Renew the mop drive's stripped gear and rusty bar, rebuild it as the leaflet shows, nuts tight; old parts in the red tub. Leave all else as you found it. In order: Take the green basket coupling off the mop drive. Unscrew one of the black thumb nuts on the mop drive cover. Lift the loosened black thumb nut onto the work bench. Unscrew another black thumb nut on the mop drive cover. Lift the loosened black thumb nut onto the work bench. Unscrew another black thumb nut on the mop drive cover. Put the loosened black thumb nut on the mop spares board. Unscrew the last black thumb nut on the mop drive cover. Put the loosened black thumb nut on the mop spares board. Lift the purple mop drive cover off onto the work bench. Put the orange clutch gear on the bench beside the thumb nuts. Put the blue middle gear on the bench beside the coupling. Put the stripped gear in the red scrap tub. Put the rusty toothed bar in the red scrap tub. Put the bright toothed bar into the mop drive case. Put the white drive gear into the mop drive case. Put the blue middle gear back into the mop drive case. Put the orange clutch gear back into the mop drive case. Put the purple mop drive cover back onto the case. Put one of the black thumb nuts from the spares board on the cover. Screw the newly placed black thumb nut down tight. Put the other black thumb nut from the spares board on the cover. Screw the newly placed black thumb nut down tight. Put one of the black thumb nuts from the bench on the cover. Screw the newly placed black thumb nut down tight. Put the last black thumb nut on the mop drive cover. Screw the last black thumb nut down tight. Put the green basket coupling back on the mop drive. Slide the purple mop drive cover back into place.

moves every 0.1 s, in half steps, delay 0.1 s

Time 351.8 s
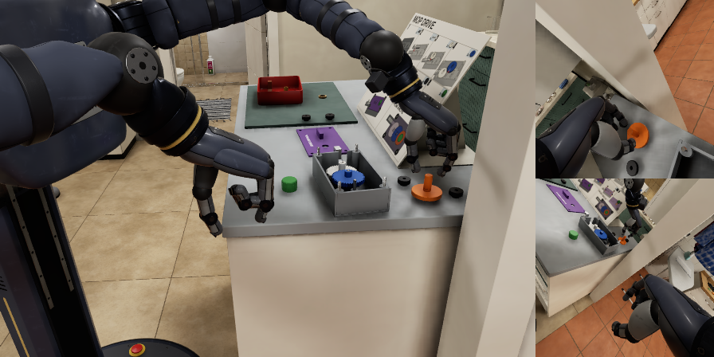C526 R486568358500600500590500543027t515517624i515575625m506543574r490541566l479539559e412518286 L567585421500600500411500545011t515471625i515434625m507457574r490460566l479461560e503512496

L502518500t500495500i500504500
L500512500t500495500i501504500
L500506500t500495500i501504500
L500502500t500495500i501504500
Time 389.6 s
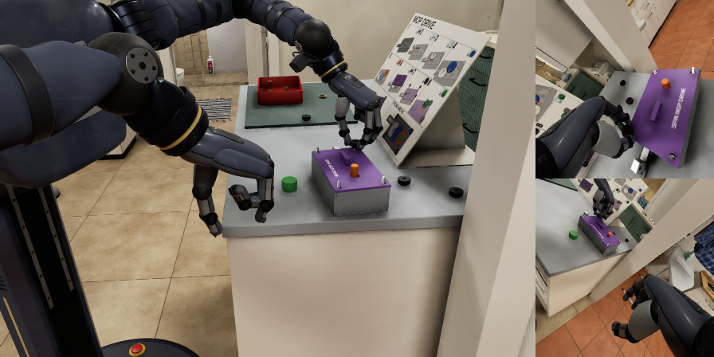C526 R486568358500600500590500543027t515517624i515575625m506543574r490541566l479539559e412518286 L539582451500600501421500561014t516468624i525439626m506439625r490459557l478459552e478518533

L502500502498568500500
L502498502498568500500r499499499e511518493
L502498502500568502500e523528484
L502500502500578502500e534538475
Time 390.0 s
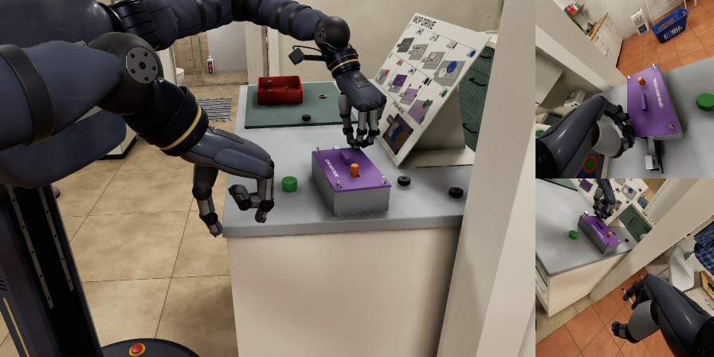C526 R486568358500600500590500543027t515517624i515575625m506543574r490541566l479539559e412518286 L539582451501600500456500590014t516469624i525439626m506439625r490458556l478458551e479520533

L502500500500592502500
L500500500500602502500
L502500500500608500500
L502498498498582502500
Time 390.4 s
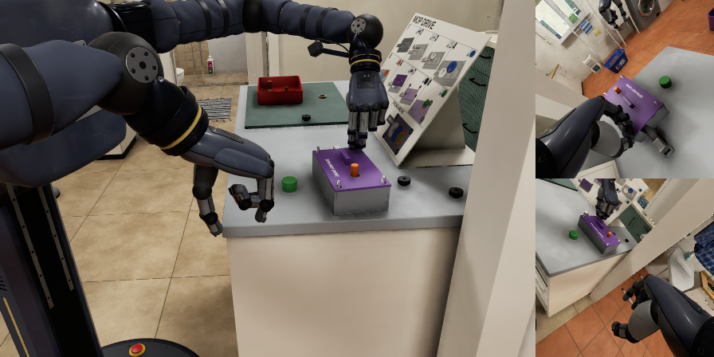C526 R486568358500600500590500543027t515517624i515575625m506543574r490541566l479539559e412518286 L540582452501600501532499595014t515468624i525439626m506439625r490458556l478458551e491526520

L500498498498538502500
hold
hold
hold
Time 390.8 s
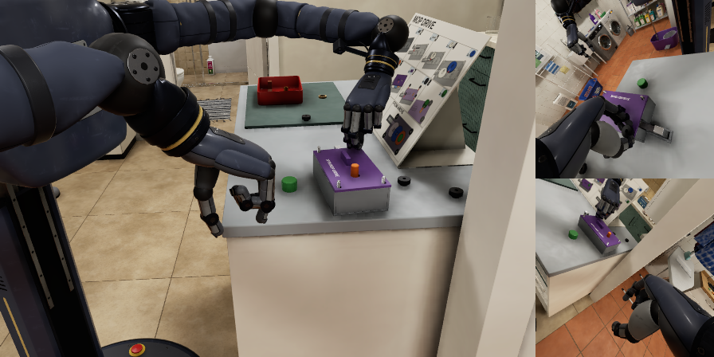C526 R486568358500600500590500543027t515517624i515575625m506543574r490541566l479539559e412518286 L540582451500600499556501583014t515469624i524440626m506439625r490458556l478458551e494527516

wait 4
Lt500486496i498508497m500506498r500499500
Lt500496499i499502499m500502499r500499500
L500498498500496500500t500501500i500499500m500499500r500501500
L500498498500486500500t500502500i500498500m500498500r500501500
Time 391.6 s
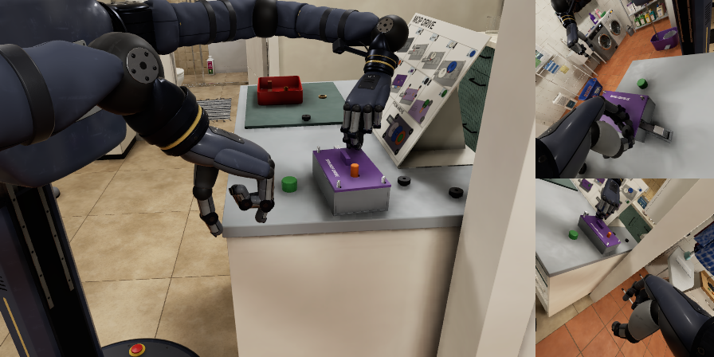C526 R486568358500600500590500543027t515517624i515575625m506543574r490541566l479539559e412518286 L540582451500600500555500584017t515470625i524438626m506439625r490457556l478458551e494527516

L500498500502450500500t500503500i500497500m500497500
L498500502502412500500t500504500i500495500m500496500
L496498502498402500500t500507500i500491500m500493500r500502503l500500503
Re500502500 L496498502498404498500t500504500i499494500m500494500r500501506l501502505e446488555
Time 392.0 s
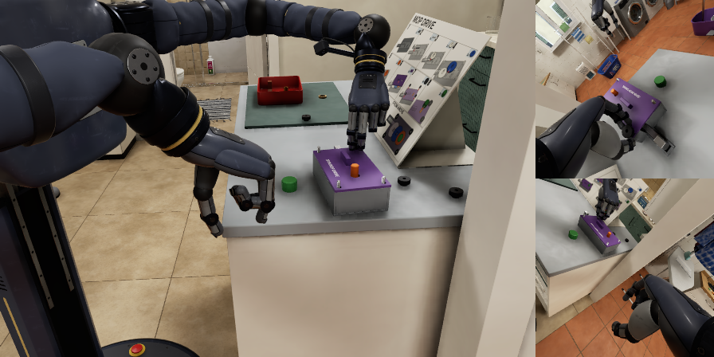C526 R486568358500600500590500543027t515517624i515575625m506543574r490541566l479539559e412518286 L540581451500600500503500600027t515475625i525433626m506434625r490459557l478458552e485527527

L500500500500412498500r500501505l501503506
L500500498500422500500r500500503l500501503
L498500498500426500500r500500502l500500502
L498500500500426500500r500500502l500501502
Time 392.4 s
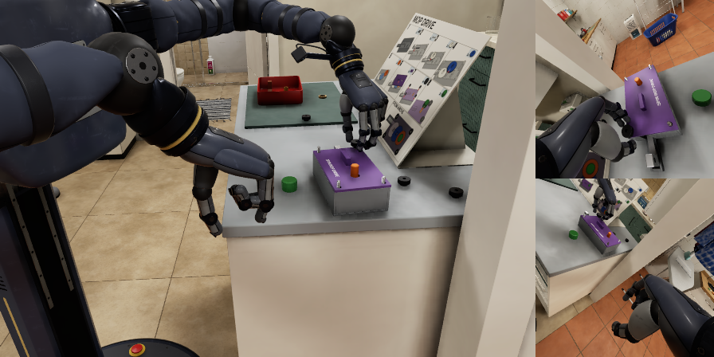C526 R486568358500600500590500543027t515517624i515575625m506543574r490541566l479539559e412518286 L539582451500600501444499583033t515477625i523429626m506430625r490460562l478460557e478525534

L498500500498426500500r500500502l501501503
L500500500500426500500r500500502
L502500498500420500500r500500502
L502498498500412498500
